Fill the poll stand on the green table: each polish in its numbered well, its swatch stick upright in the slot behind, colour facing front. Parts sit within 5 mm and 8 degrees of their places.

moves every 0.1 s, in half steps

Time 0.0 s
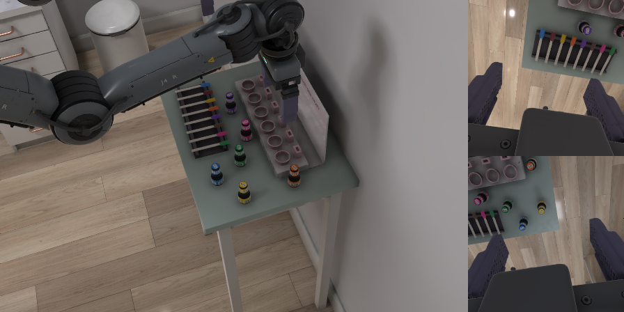C552 R507706438500600500531500405094e425664402 L464717535500600500530500405094e379674508

hold
L490502497500496500500
L477506492501490498500
L459514483501488498500
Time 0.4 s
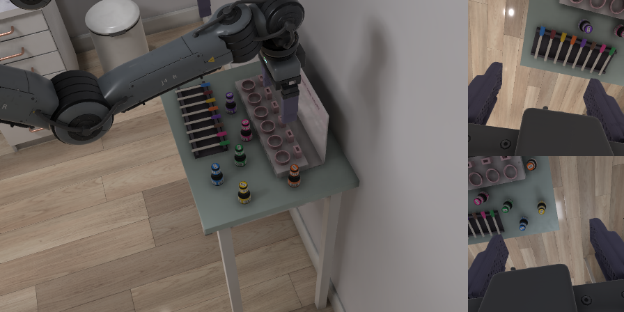C552 R507706438500600500531500405094e425664402 L461718534501600500535500406094e376676507

L442520477501486498500
L427522473501486498500
L417526470502486501500
L413528469502486501500
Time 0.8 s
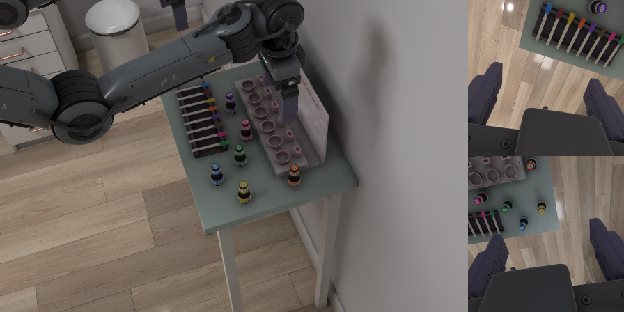C552 R507706438500600500531500405094e425664402 L444723527502600502545501411094e361685502

L412526467501486498500
L412526467501486498500
L412528467500486500500
L417526470500486500500e412508473
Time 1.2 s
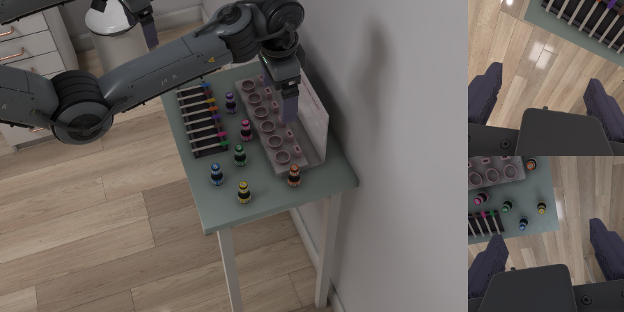C552 R507706438500600500531500405094e425664402 L425729520503600502554500416094e339690497

L427522473501486498500
L442518479501486498500
L458514485500486500500
L477508492500490500500
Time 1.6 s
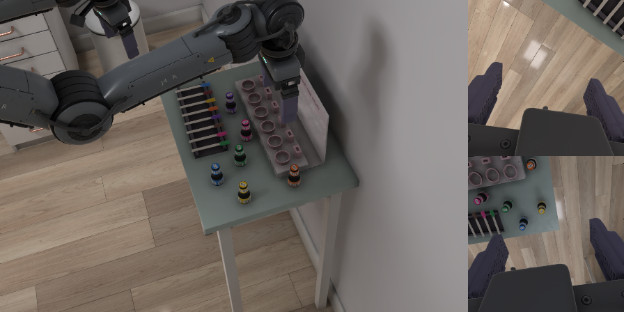C552 R507706438500600500531500405094e425664402 L413732516504600503563500422094e324690494

L491502496
hold
hold
L502500501
B503498496
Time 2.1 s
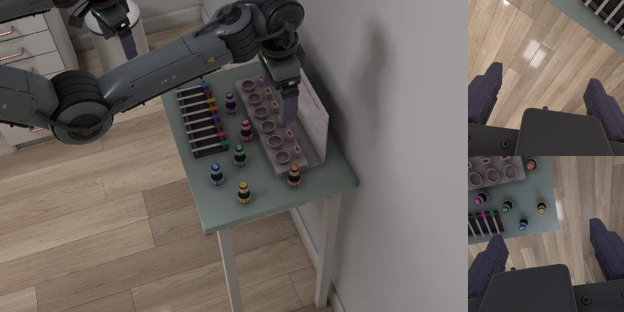C552 R507706438500600500530500405094e425664401 L413732516504600503563500423094e323690494

B512492485
B523483471
B533475458
B541469448
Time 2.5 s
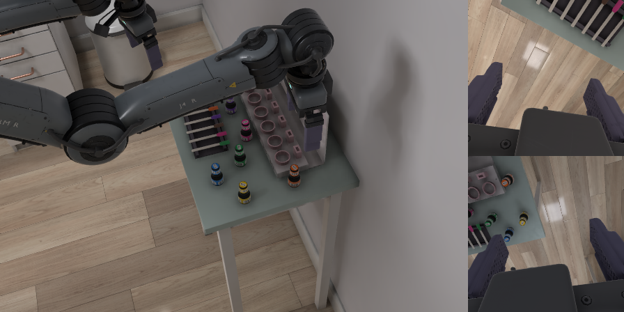C552 R520706417500600500521500402094e433664391 L434732503504600503555500417094e339690491

B545465441
B547463439
B546464440
B542467445
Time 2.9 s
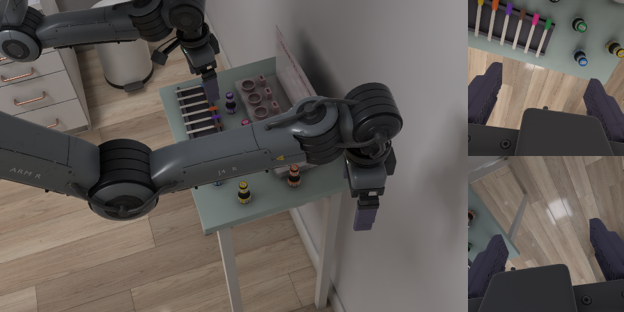C552 R538706374500600500502500400094e448664365 L470732475505600502539500408094e374690481

B535472454
B526480466
B516488479
hold
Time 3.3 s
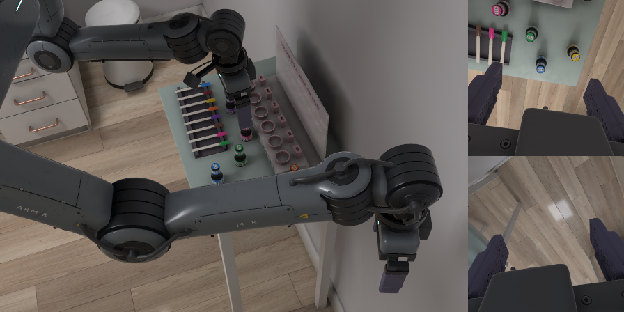C552 R544706351500600500493500400094e454664348 L485732458505600502530500405094e393690471

hold
hold
hold
hold
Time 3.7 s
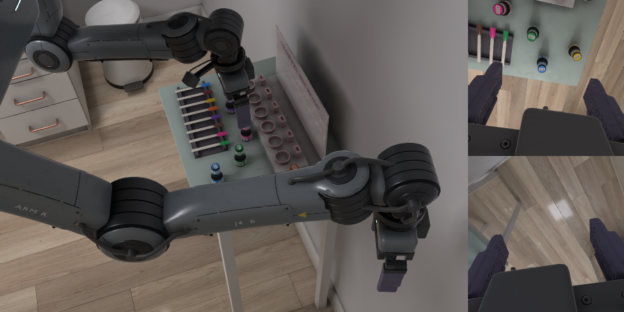C552 R544706352500600500493500400094e454664348 L484732459505600501530500405094e393690471

hold
L494512498501500498460
L489528495501500496460
L481548493502500494460
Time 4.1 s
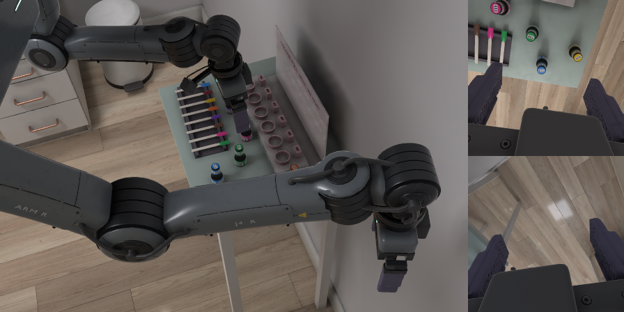C552 R544706352500600500493500400094e454664348 L483736458507600502531500405094e391689472

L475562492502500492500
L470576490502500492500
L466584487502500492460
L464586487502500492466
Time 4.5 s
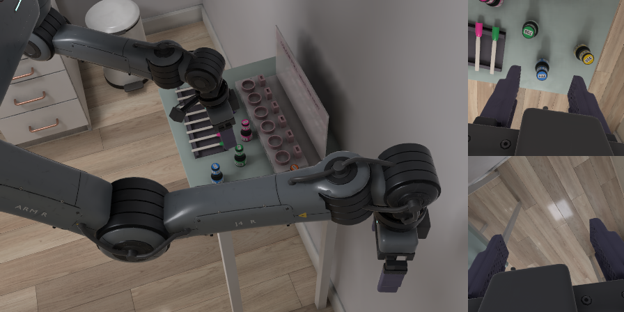C552 R544706352500600500493500400094e454664348 L476754456512599504531500405048e384688479

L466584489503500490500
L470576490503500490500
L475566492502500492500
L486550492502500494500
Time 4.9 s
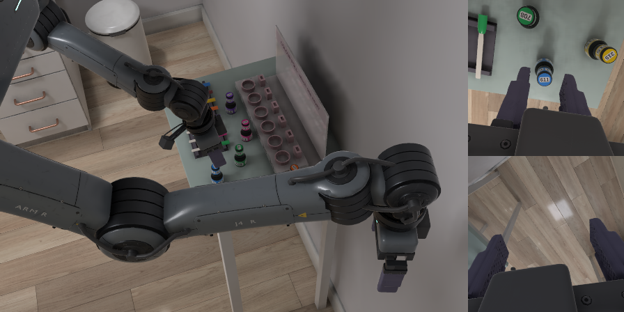C552 R544706352500600500493500400094e454664348 L470770454518598506531500405036e382686485

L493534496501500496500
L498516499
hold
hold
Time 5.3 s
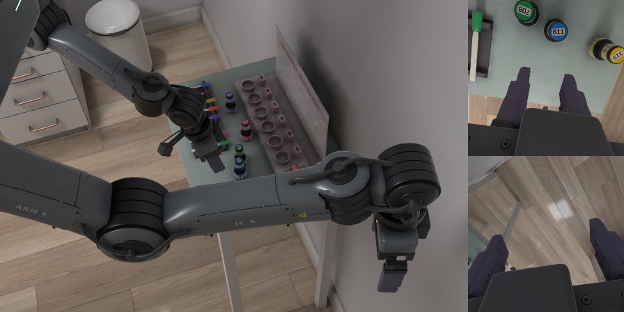C552 R544706352500600500493500400094e454664348 L469773453519598506531500405036e382686485

L510498501500492500500
L519496505500484500500
L531494508500474500500
L536492512500466500500
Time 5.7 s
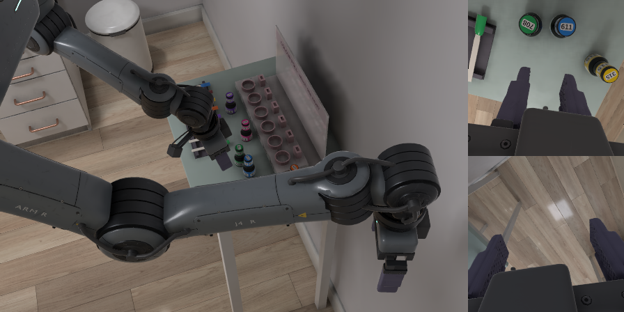C552 R544706352500600500493500400094e454664348 L474772455518598509545500411036e385687483

L541494511500462500500
L536498512500464500500
L525504508500470500500
L509512504502478501500
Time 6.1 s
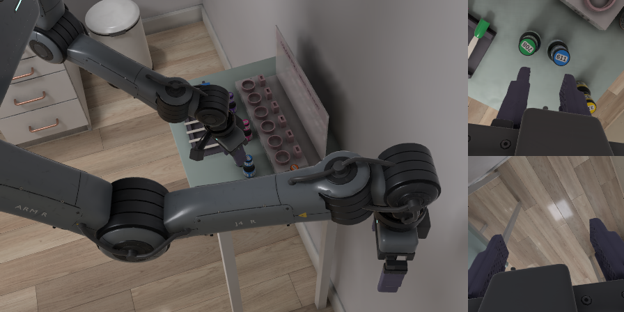C552 R544706352500600500493500400094e454664348 L481772457515598513566500425036e392689478

L501510502
hold
L500500500
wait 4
L498502501
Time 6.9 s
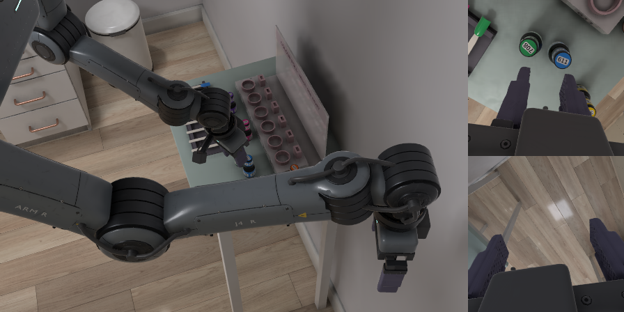C552 R544706352500600500493500400094e454664348 L481773457515598514567501426036e394689477

hold
L500500500
hold
hold
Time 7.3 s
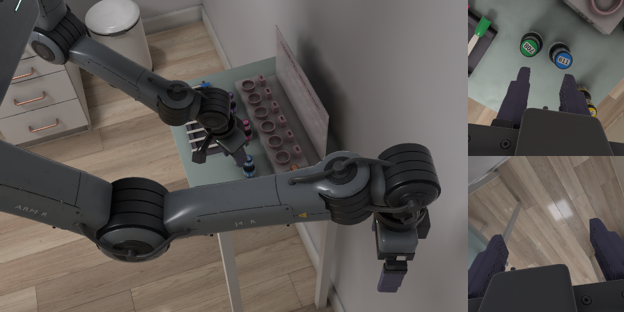C552 R544706352500600500493500400094e454664348 L481773457515598514567501426036e393689477

L502500501500508500500
L504498501500516500500
L506498502500526500500
L508498502500534500500
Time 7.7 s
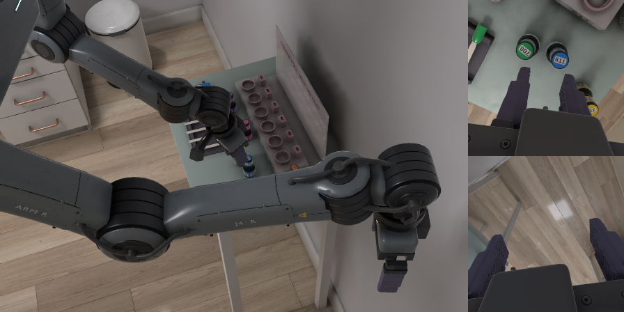C552 R544706352500600500493500400094e454664348 L482773457517598513558501419036e393689478

L508498502500538500500
L510496501500538500500
L512496501498538499500
L512496501498538499500
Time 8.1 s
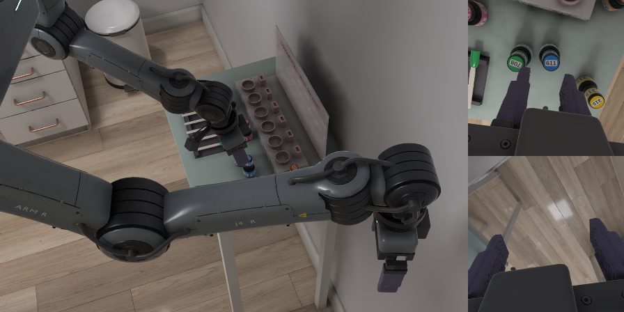C552 R544706352500600500493500400094e454664348 L484772457520598507532500405036e392689480

L512496501500538500500
L514496502500536500500
L514496502500536500500e512500511
L514498502500538500500e513500512
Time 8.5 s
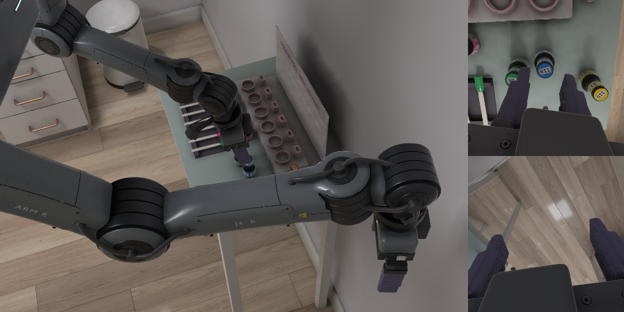C552 R544706352500600500493500400094e454664348 L487772458521598501504500400036e394689482

L514498504500538500500e514500508
L510500501498538499500e515498506
L508502500498538499500e514498508
L506504500500536500500
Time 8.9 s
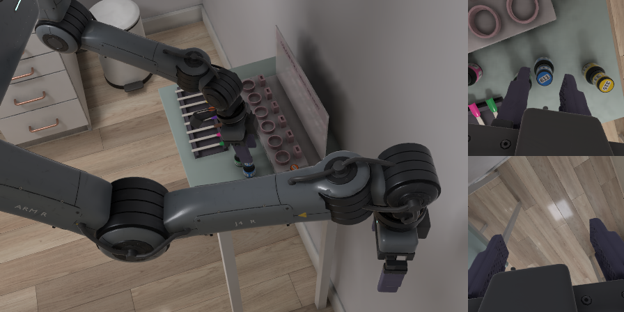C552 R544706352500600500493500400094e454664348 L489772458520598495475500403036e397688484

L502506499500536500500
L500508500500536500500
L500506500500530500500
L501504498499520502500
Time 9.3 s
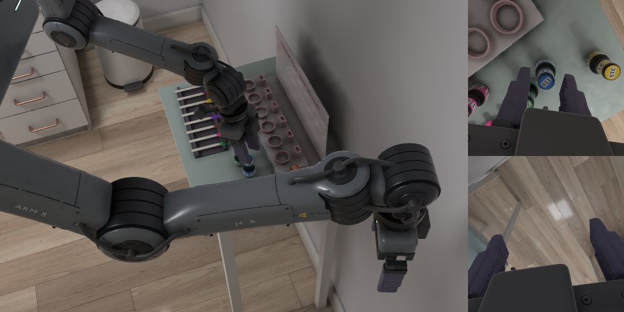C552 R544706352500600500493500400094e454664348 L490773458519598490451500413036e400688487

L498502499499510502500
hold
L500500500
hold
hold
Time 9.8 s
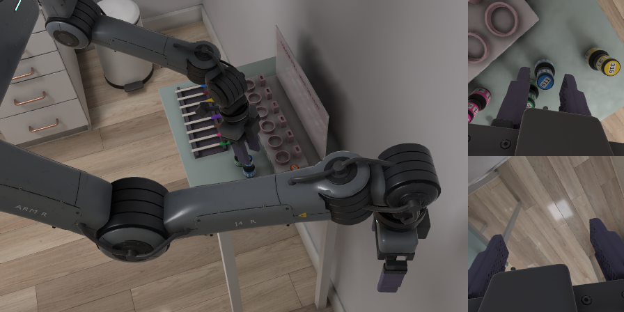C552 R544706352500600500493500400094e454664348 L489773458517598489447500415036e401688487

hold
L498516499
L496530499
L496534501
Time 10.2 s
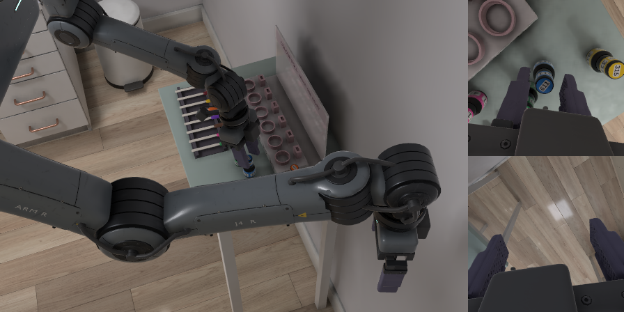C552 R544706352500600500493500400094e454664348 L489778457517598489447500415036e402688487

L500530500501500498479
L500520500
L498508499
L500502500
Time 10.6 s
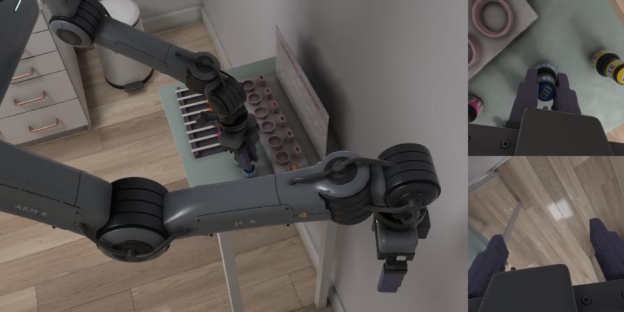C552 R544706352500600500493500400094e454664348 L489781458518598489447500415020e403688488

hold
hold
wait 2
L500492500500492500500
L502484501500482500500
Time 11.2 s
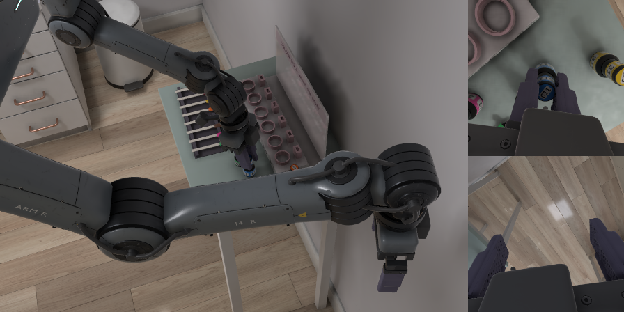C552 R544706352500600500493500400094e454664348 L489780458518598490450500413020e403688487

L512478503500474500500
L523476508500466500500
L534472511500462500500
L545470512500462500500
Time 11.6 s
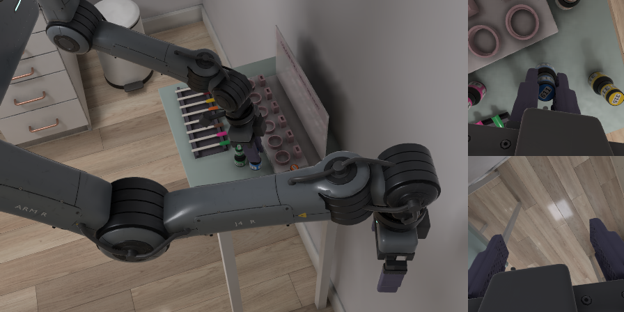C552 R544706352500600500493500400094e454664348 L495774459520598495474500403020e402688484

L550470513500464500500
L552470516500464500500
L548476515502462501500
L542484513502462501500
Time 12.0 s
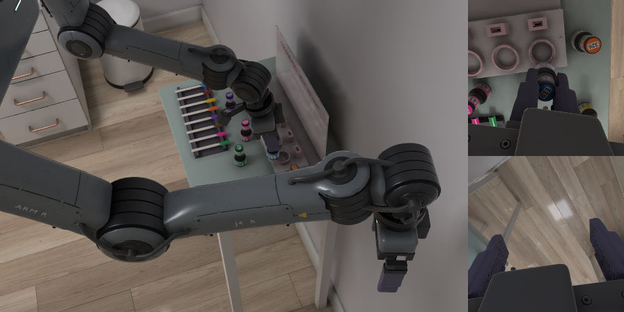C552 R544706352500600500493500400094e454664348 L505769462520598501503500400020e409689479

L534494511501462498500
L527506509501464498500
L514514504500472500500
L504514501500480500500
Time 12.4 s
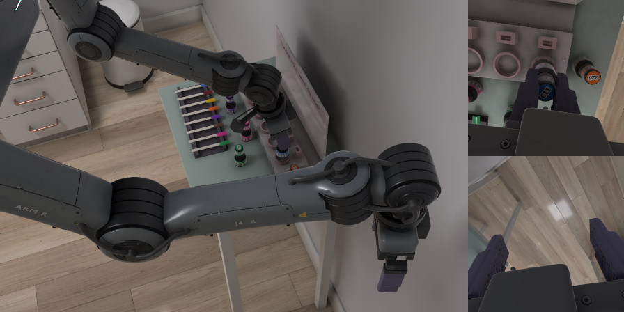C552 R544706352500600500493500400094e454664348 L510770464520598506527500404020e414688476

L499510502500488500500
hold
hold
hold
L500504500
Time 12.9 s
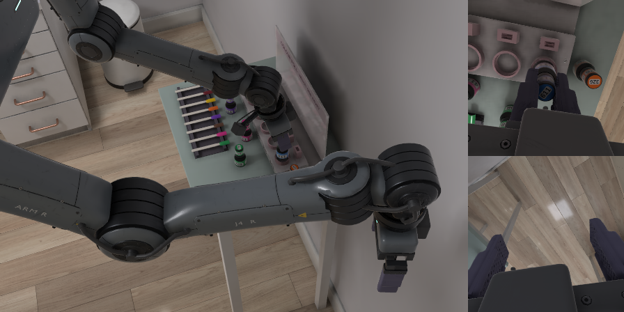C552 R544706352500600500493500400094e454664348 L510771464520598506530500405020e415688476

L500510500
L500518500
L500522500500500500516
L500516500
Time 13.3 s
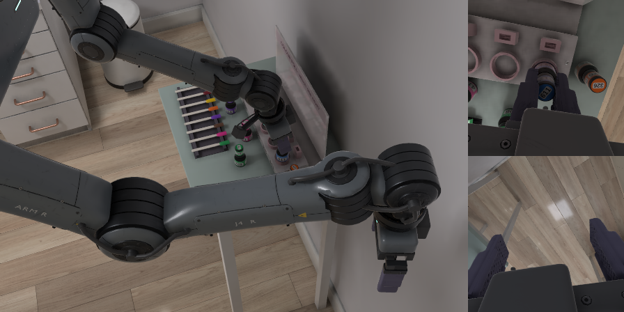C552 R544706352500600500493500400094e454664348 L510775464520598507530500405020e416688475

hold
L500500500
hold
hold
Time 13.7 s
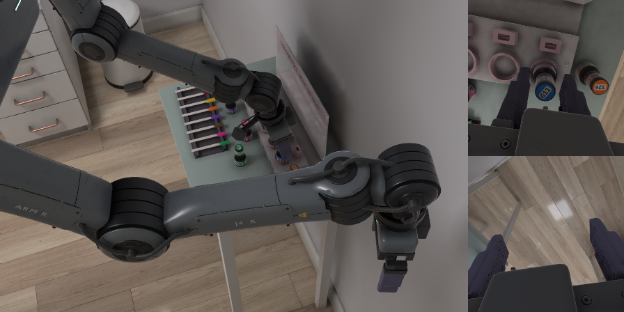C552 R544706352500600500493500400094e454664348 L510776464520598507530500405036e416688475

hold
hold
L500484500
L500464500
L501450496
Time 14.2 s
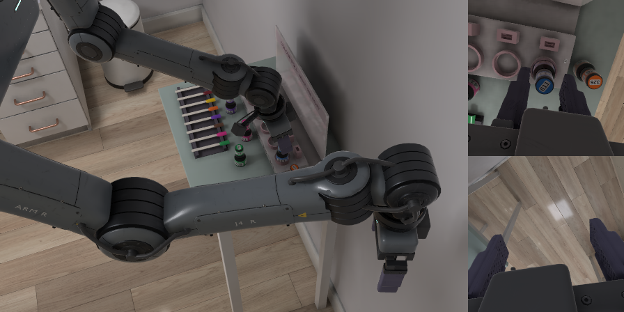C552 R544706352500600500493500400094e454664348 L510770464520598507530500405036e415688476

L505446489
L513466472
L519496458
L524522446
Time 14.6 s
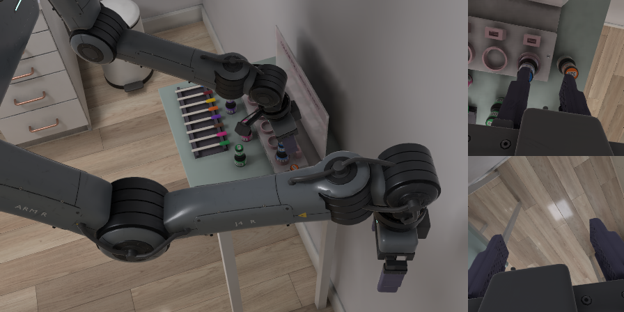C552 R544706352500600500493500400094e454664348 L513765457520598507530500405036e416688474

L524538446
L516538461
L507532479
L502518492
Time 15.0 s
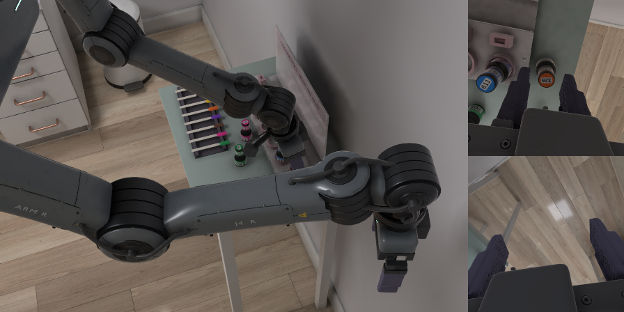C552 R544706352500600500493500400094e454664348 L516773450520598507530500405036e424687470

hold
L500500500
hold
L500502500
L500516500
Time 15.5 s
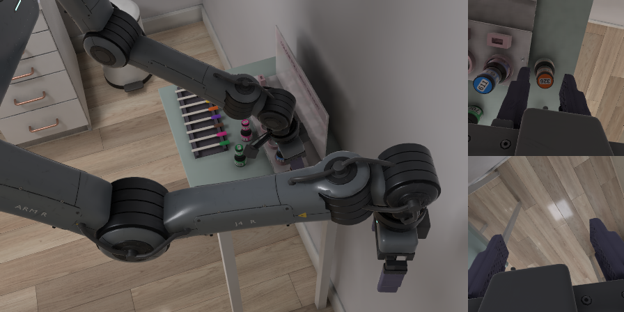C552 R544706352500600500493500400094e454664348 L517774450520598507530500405036e425687469

L500530500
L500534500
L500530500500500500479
L500518500
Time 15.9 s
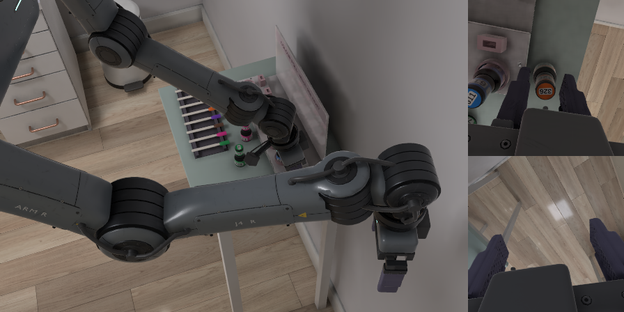C552 R544706352500600500493500400094e454664348 L517781450520598507530500405036e428686468

L500508500
hold
hold
hold
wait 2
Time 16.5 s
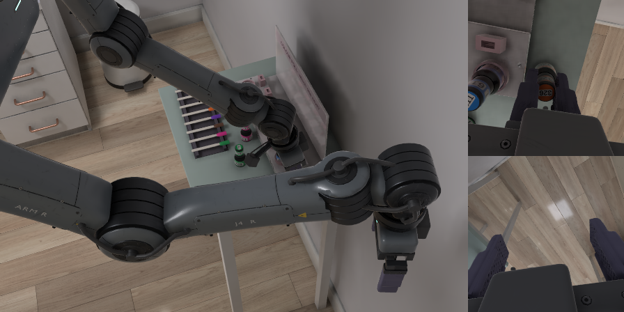C552 R544706352500600500493500400094e454664348 L517781450520598507530500405019e429685467

L500482500
L499460502
L496438507
L495420513
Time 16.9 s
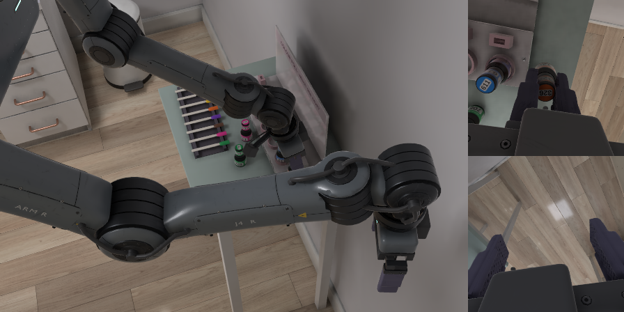C552 R544706352500600500493500400094e454664348 L516771451520598506530500405019e424687470

L491410527
L485410542
L475428564
L470456577
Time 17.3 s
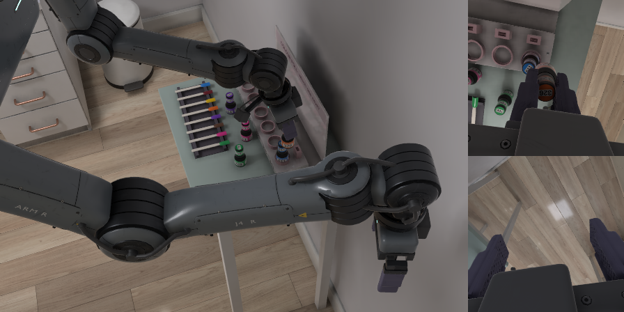C552 R544706352500600500493500400094e454664348 L512753461520598506530500405019e414689475

L468500583
L470540575
L477568556
L487576534502500501500
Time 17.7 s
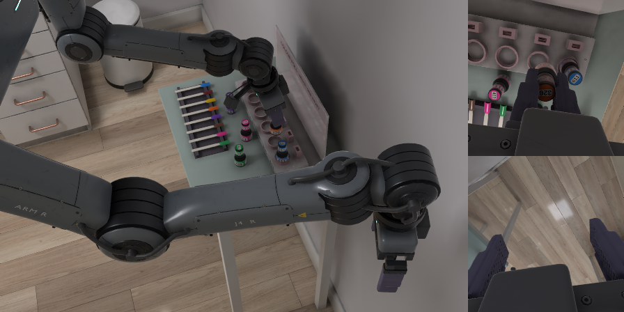C552 R544706352500600500493500400094e454664348 L506763476519598506530500405019e408689476

L494564517
L498544508
L499522502
hold
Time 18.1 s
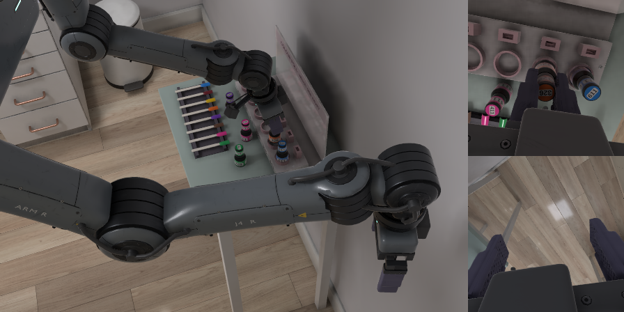C552 R544706352500600500493500400094e454664348 L506771477519598507530501405019e409689477

hold
L501506498
L501514498
L501518498
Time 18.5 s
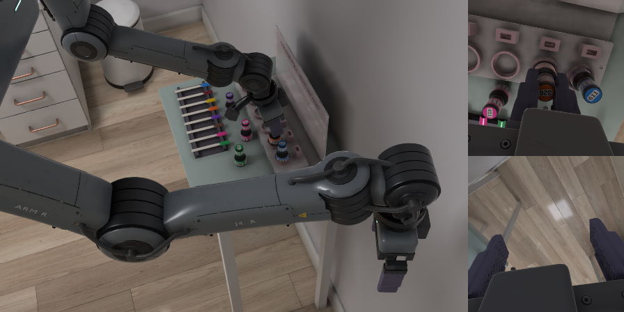C552 R544706352500600500493500400094e454664348 L506773477519598507530501405019e410689477

L500522500498500499516
L500516500
L500506500500500500500
hold
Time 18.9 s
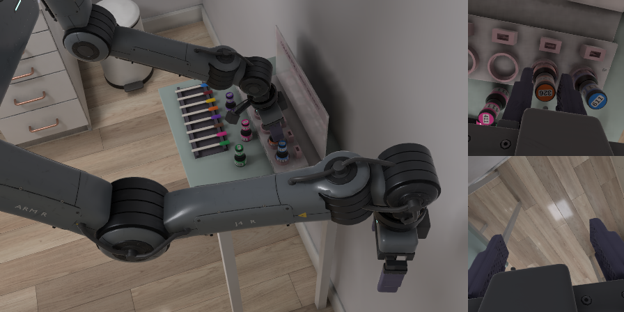C552 R544706352500600500493500400094e454664348 L506776477519598507530501405035e411689477

hold
hold
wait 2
L500482500
L498466499
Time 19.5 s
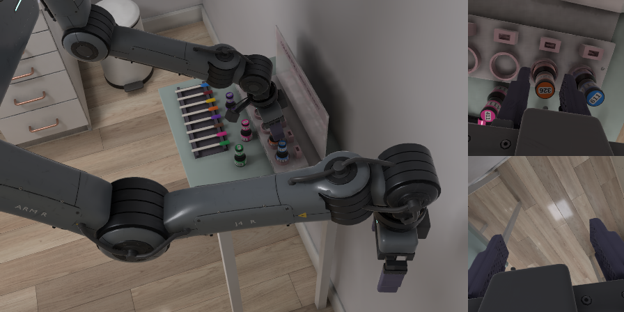C552 R544706352500600500493500400094e454664348 L506773477520598507530501405035e411689477

L489462495
L474468487e465502507
L448484476
L428502469
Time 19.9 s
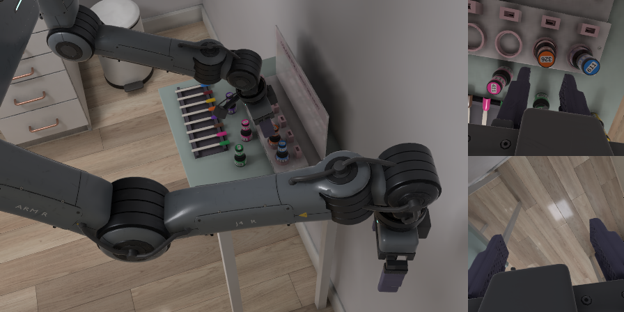C552 R544706352500600500493500400094e454664348 L498768473519598507530501405035e402689478

L421514463
L428520467
L448522476498500499500
L471522486
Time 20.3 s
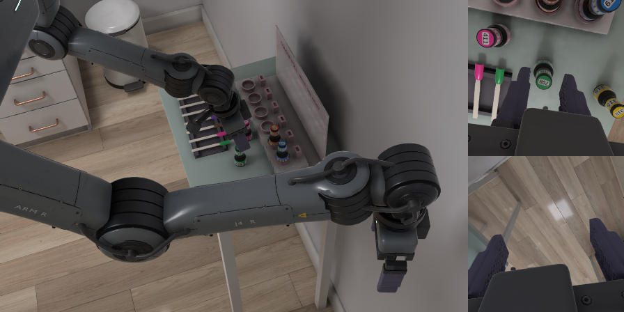C552 R544706352500600500493500400094e454664348 L484772467520598506530500405035e390688480

L489514493
hold
hold
hold
L499516502
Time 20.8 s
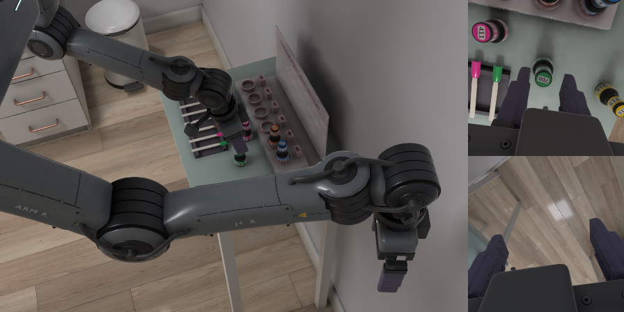C552 R544706352500600500493500400094e454664348 L483773466520598506530500405035e389688480

L499530504
L499534504
L502530501501500498479
L502518499
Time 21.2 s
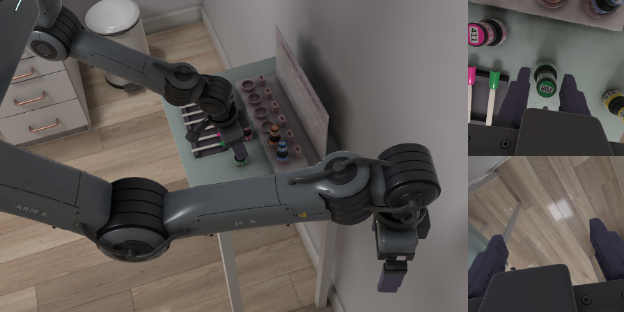C552 R544706352500600500493500400094e454664348 L483780467520598506530500405035e391689479

L500508500
hold
hold
hold
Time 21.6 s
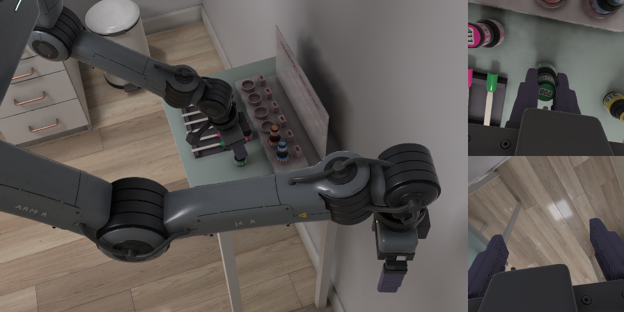C552 R544706352500600500493500400094e454664348 L483781467520598506530500405019e392689479

hold
hold
L501486502
L504470507
L520462526
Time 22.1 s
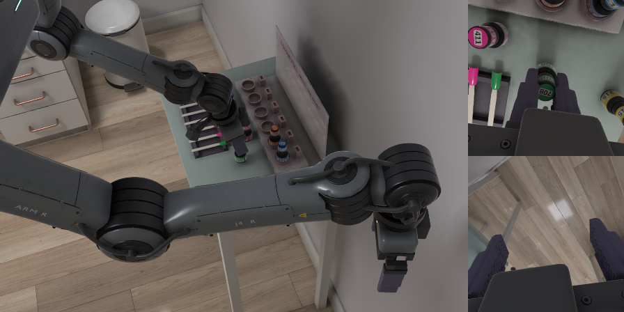C552 R544706352500600500493500400094e454664348 L484777468520598506530500405019e391689479

L538464545
L552468561
L557474568
L555482566
